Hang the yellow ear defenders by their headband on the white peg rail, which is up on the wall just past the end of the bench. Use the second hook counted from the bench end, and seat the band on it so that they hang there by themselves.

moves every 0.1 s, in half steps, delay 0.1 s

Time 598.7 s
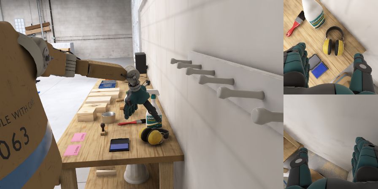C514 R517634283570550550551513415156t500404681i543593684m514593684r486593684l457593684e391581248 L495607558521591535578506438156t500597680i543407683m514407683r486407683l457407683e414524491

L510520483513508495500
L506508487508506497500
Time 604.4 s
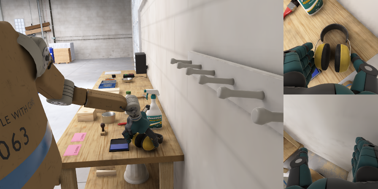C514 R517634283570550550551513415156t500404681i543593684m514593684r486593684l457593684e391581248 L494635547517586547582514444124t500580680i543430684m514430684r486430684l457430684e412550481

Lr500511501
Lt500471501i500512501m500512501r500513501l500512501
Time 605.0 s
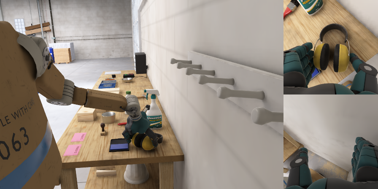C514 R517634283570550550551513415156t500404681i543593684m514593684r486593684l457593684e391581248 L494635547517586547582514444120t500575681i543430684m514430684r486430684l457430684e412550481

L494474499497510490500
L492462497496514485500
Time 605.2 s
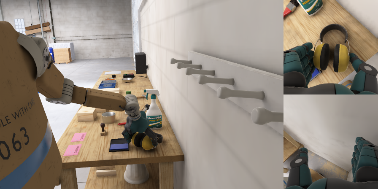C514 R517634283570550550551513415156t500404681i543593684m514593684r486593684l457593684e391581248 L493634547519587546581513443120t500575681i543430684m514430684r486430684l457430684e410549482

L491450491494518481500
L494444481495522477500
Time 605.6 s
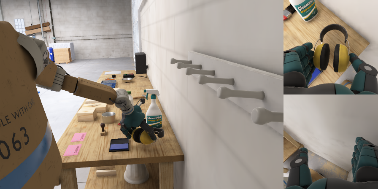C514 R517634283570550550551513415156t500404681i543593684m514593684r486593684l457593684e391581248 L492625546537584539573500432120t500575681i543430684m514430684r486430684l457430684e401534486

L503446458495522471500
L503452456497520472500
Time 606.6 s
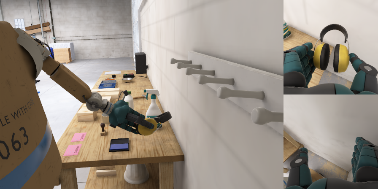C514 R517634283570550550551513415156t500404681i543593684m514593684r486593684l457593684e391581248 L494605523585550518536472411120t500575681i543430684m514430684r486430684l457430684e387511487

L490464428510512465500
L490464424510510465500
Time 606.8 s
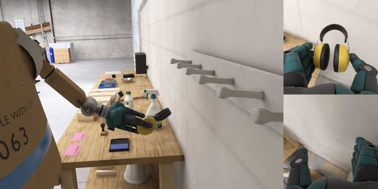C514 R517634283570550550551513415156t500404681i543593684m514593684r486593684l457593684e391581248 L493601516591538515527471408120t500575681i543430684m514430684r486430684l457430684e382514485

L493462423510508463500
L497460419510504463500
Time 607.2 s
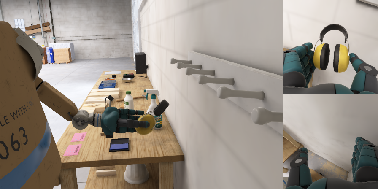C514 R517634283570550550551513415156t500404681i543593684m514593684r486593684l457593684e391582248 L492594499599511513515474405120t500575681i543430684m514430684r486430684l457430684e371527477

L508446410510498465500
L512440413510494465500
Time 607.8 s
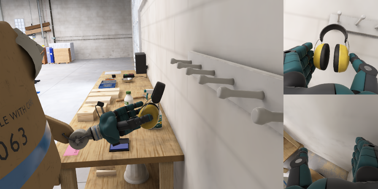C514 R517634283570550550551513415156t500404681i543593684m514593684r486593684l457593684e391582249 L496575471594472519514479403120t500575681i543430684m514430684r486430684l457430684e361553454

L517424423509492475500
L516424425511494477500
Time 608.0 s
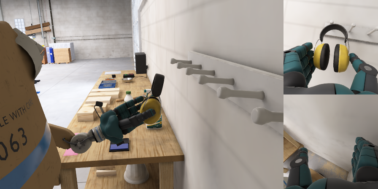C514 R517634283570550550551513415156t500404681i543593684m514593684r486593684l457593684e391582249 L497567463590462521515481403120t500575681i543430684m514430684r486430684l457430684e361561446

L516432433512496481500
L515444441512496485500
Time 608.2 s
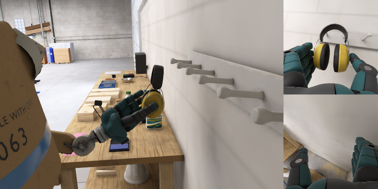C514 R517634283570550550551513415156t500404681i543593684m514593684r486593684l457593684e391582249 L499559455585453523517483403120t500575681i543430684m514430684r486430684l457430684e363569436

L513460453509498489500
L510476469509502495500
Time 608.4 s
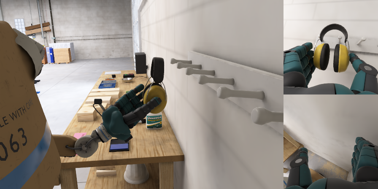C514 R517634283570550550551513415156t500404681i543593684m514593684r486593684l457593684e391582249 L501553449582447523519487403120t500575681i543430684m514430684r486430684l457430684e366575428

L506486483506502499500
hold
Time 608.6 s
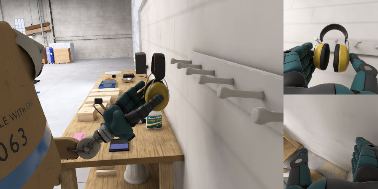C514 R517634282570550550551513415156t500404681i543593684m514593684r486593684l457593684e391582249 L502550445580445522520489403120t500575681i543430684m514430684r486430684l457430684e367577423

hold
hold
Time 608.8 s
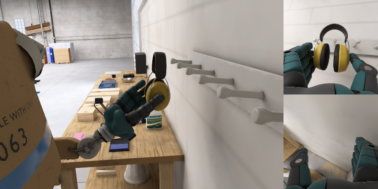C514 R517634283570550550551513415156t500404681i543593684m514593684r486593684l457593684e391582249 L503549444580444522520490402120t500575681i543430684m514430684r486430684l457430684e368578423

L498498500500502500500
hold
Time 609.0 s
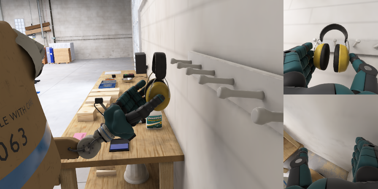C514 R517634283570550550551513415156t500404681i543593684m514593684r486593684l457593684e391582249 L503550444580445521519490402120t500575681i543430684m514430684r486430684l457430684e368577423

L506498499500502498500
L516500500
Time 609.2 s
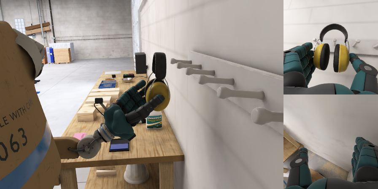C514 R517634283570550551551513415156t500404681i543593684m514593684r486593684l457593684e391582249 L503550444581445521519490402120t500575681i543430684m514430684r486430684l457430684e367577424

L532504500498502498500
L548508499496502498500
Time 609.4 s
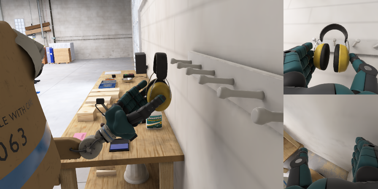C514 R517634283570550551551513415156t500404681i543593684m514593684r486593684l457593684e391582249 L504550444580444520518490402120t500575681i543430684m514430684r486430684l457430684e369578424

L558508501496502498500
L562506501498502498500
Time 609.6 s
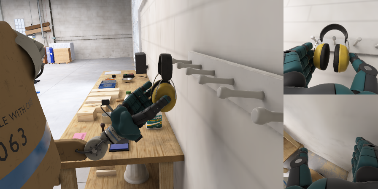C514 R517634283570550550551513415156t500404681i543593684m514593684r486593684l457593684e391582249 L510551444580443520517489402120t500575681i543430684m514430684r486430684l457430684e375582424

L560504501
L554502502
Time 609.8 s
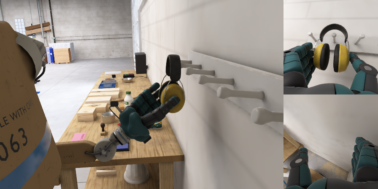C514 R517634283570550550551513415156t500404681i543593684m514593684r486593684l457593684e391582249 L517552444579443520516488402120t500575681i543430684m514430684r486430684l457430684e382585425

L542504501
L530508499
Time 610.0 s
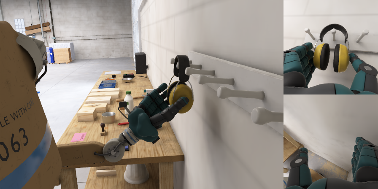C514 R517634283570550550551513415156t500404681i543593684m514593684r486593684l457593684e391582249 L524553445579442520516488402120t500575681i543430684m514430684r486430684l457430684e389588426

L516510500
L504512500
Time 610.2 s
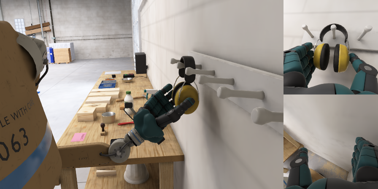C514 R517634283570550550551513415156t500404681i543593684m514593684r486593684l457593684e391582249 L527554445579443520516488402120t500575681i543430684m514430684r486430684l457430684e392589426

L498514500
L496514500
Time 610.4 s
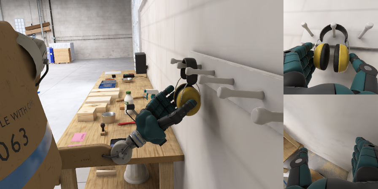C514 R517634283570550550551513415156t500404681i543593684m514593684r486593684l457593684e390582249 L528556445579443520516488402120t500575681i543430684m514430684r486430684l457430684e393589425

L498508500
L498504500
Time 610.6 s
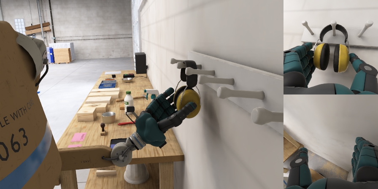C514 R517634283570550550551513415156t500404681i543593684m514593684r486593684l457593684e390582249 L528558445580443520516488402120t500575681i543430684m514430684r486430684l457430684e393589425

hold
L498502502
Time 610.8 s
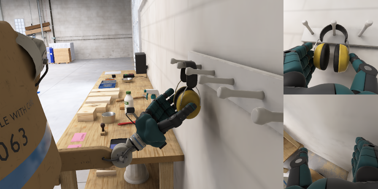C514 R517634283570550550551513415156t500404681i543593684m514593684r486593684l457593684e391582249 L528558445579442520516488402120t500575681i543430684m514430684r486430684l457430684e394590424

hold
hold
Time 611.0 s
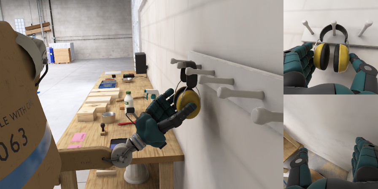C514 R517634283570550551551513415156t500404681i543593684m514593684r486593684l457593684e391582249 L528558445579442520516488402120t500575681i543430684m514430684r486430684l457430684e394590424

L498496502500500500500
hold
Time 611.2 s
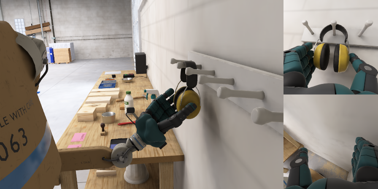C514 R517634283570550551551513415156t500404681i543593684m514593684r486593684l457593684e391582249 L528558445579442520516488402120t500575681i543430684m514430684r486430684l457430684e394590425

hold
hold
Lt500473502r500512501
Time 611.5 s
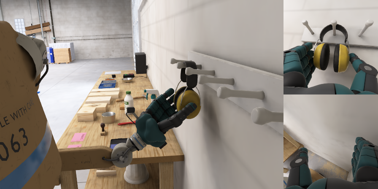C514 R517634283570550551551513415156t500404681i543593684m514593684r486593684l457593684e391582249 L528558445579443520516488402120t500575681i543430684m514430684r486430684l457430684e394589425

L496498500t500487502i500506501m500506501r500506501l500506501
Lt500501500i500499500m500499500r500499500l500499500
hold
Lt500501500i500498500m500498500r500498500l500498500
Lt500501500i500498500m500498500r500498500l500498500
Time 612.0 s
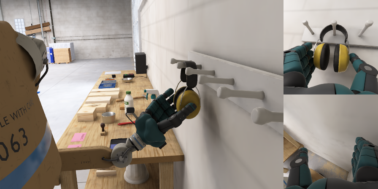C514 R517634283570550551551513415156t500404681i543593684m514593684r486593684l457593684e391582249 L528558445579443520516488402124t500577680i543427684m514427684r486427684l457427684e393589425

Lt500503500i500497500m500497500r500497500l500497500
Lr500497500
Lt500501500i500499500m500500501r500499500l500500501
L494500499t500505500i500494500m500494500r500494500l500494500
L488504499t500511500i500490500m500490500r500490500l500490500
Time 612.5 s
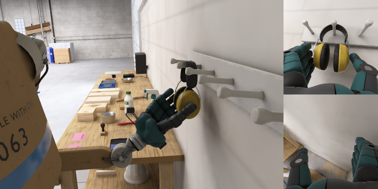C514 R517634283570550551551513415156t500404681i543593684m514593684r486593684l457593684e391582249 L528558445579443520516488402129t500580680i543425684m514425684r486425684l457425684e394589425

L474506497t500516500i500484500m500484500r500484500l500484500
L460508496t500512501i500490501m500490501r500490501l500490501
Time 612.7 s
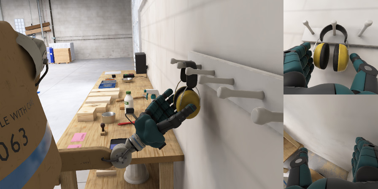C514 R517634283570550551551513415156t500404681i543593684m514593684r486593684l457593684e391582249 L527559445579443520516488402137t500583680i543421684m514421684r486421684l457421684e393589424

L445510502i500494500m500494500r500494500l500494500
L434512511t500503499i500496499m500496499r500496499l500496499
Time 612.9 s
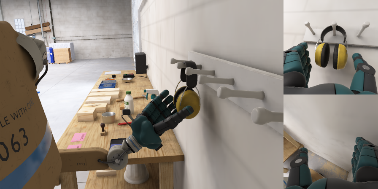C514 R517634283570550551551513415156t500404681i543593684m514593684r486593684l457593684e391582249 L523560444579443520516488402156t500593681i543411684m514411684r486411684l457411684e389588423

L425512520
L418516527
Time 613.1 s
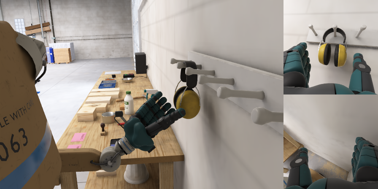C514 R517634282570550551551513415156t500404681i543593684m514593684r486593684l457593684e391582249 L516562445580443520516488402156t500596681i543410684m514410684r486410684l457410684e383586423

L418516531t500501500
L424514532t500501500
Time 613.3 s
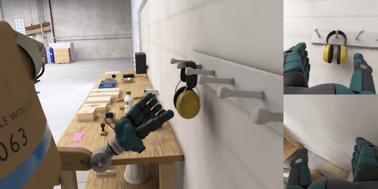C514 R517634283570550551552513415156t500404681i543593684m514593684r486593684l457593684e391582249 L507564448580443520516488402156t500595680i543408683m514408683r486408683l457408683e375582424

L439512525
L460508518
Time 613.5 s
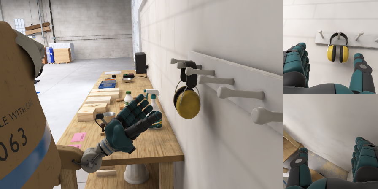C514 R517634283570550551552513415156t500404681i543593684m514593684r486593684l457593684e391582249 L499565451580443520515488402156t500597680i543407683m514407683r486407683l457407683e369577427

L479502510
hold
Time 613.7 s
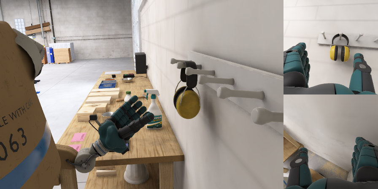C514 R517634283570550551552513415156t500404681i543593684m514593684r486593684l457593684e391582249 L494567453580443520515488402156t500597680i543407683m514407683r486407683l457407683e366574429

hold
hold
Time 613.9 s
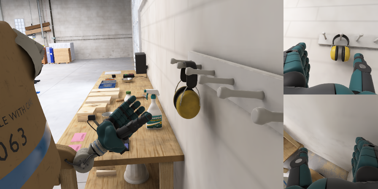C514 R517634283570550551552513415156t500404681i543593684m514593684r486593684l457593684e391582249 L493567453580443520515488402156t500597680i543407683m514407683r486407683l457407683e365574429

hold
hold
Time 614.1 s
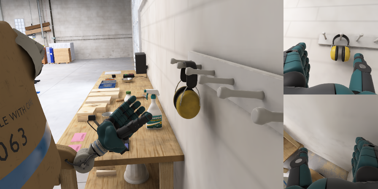C514 R517634283570550551551513415156t500404681i543593684m514593684r486593684l457593684e391582249 L493567453579443520516488402156t500597680i543407683m514407683r486407683l457407683e365574429

L500500500
hold
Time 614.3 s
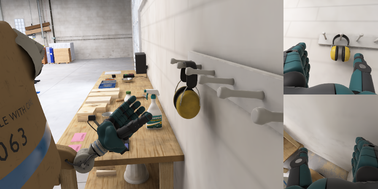C514 R517634283570550551551513415156t500404681i543593684m514593684r486593684l457593684e391582249 L493567453579443520516488402156t500597680i543407683m514407683r486407683l457407683e365574429

hold
L500498500
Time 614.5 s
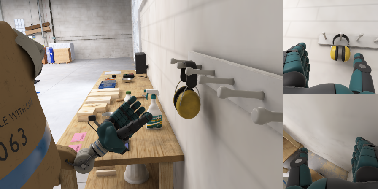C514 R517634283570550550551513415156t500404681i543593684m514593684r486593684l457593684e391582249 L493567453579442520516488402156t500597680i543407683m514407683r486407683l457407683e365574429

hold
hold
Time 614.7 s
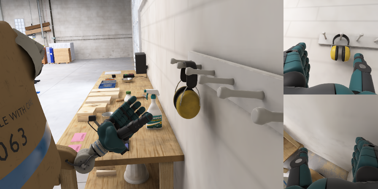C514 R517634283570550550551513415156t500404681i543593684m514593684r486593684l457593684e391582249 L494567454579442520516488402156t500597680i543407683m514407683r486407683l457407683e366574429

hold
hold
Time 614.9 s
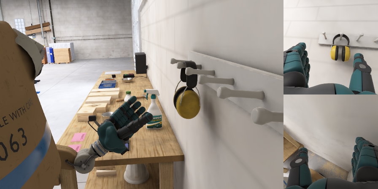C514 R517634283570550550551513415156t500404681i543593684m514593684r486593684l457593684e391582249 L494567454579442520516488402156t500597680i543407683m514407683r486407683l457407683e366574429

hold
hold
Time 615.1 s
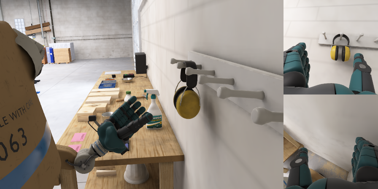C514 R517634283570550550551513415156t500404681i543593684m514593684r486593684l457593684e391582249 L494567454579443520516488402156t500597680i543407683m514407683r486407683l457407683e366574429

done
